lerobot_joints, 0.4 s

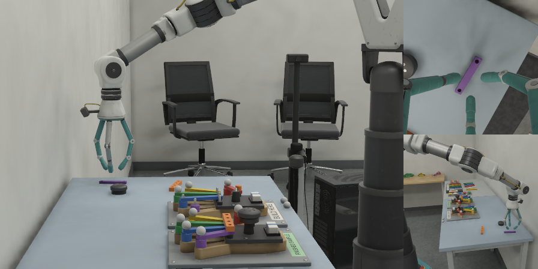R joints 48 67 -80 44 -80 59 -65, 450 -659 50, 0 0 -100, -79 -61 0, 36, tips 0 -24 200, 21 12 200, -21 12 199. Torso joints 531. Base. Camera 1692 800 458, -74 -66 -16, -66 75 0
{"j1.pos": 48.2, "j2.pos": 66.8, "j3.pos": -79.7, "j4.pos": 44.2, "j5.pos": -80.0, "j6.pos": 58.6, "j7.pos": -64.7, "grip.pos": 20, "thumb_x.pos": 0.0, "thumb_y.pos": -24.1, "thumb_z.pos": 199.7, "index_x.pos": 21.0, "index_y.pos": 12.3, "index_z.pos": 199.8, "middle_x.pos": -21.2, "middle_y.pos": 12.1, "middle_z.pos": 199.5, "t1.pos": 531.2, "forward.pos": 0.0, "left.pos": 0.0, "turn_left.pos": 0.0}

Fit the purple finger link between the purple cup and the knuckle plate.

{"j1.pos": 45.5, "j2.pos": 62.9, "j3.pos": -79.2, "j4.pos": 38.4, "j5.pos": -78.2, "j6.pos": 56.4, "j7.pos": -67.7, "grip.pos": 20, "thumb_x.pos": 0.0, "thumb_y.pos": -24.1, "thumb_z.pos": 199.7, "index_x.pos": 21.2, "index_y.pos": 12.3, "index_z.pos": 199.7, "middle_x.pos": -21.3, "middle_y.pos": 12.2, "middle_z.pos": 199.4, "t1.pos": 531.2, "forward.pos": 0.0, "left.pos": 0.0, "turn_left.pos": 0.0}
